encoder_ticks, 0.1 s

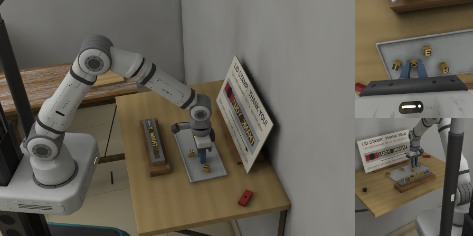R joints -7 29 102 0 49 -11, 588 66 28, 0 0 -100, -30 95 0, 17. Torso joints 413. Camera 725 -1154 1242, -13 75 -64, 99 13 -5
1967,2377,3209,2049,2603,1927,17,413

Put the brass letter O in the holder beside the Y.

1967,2366,3204,2050,2618,1927,0,413
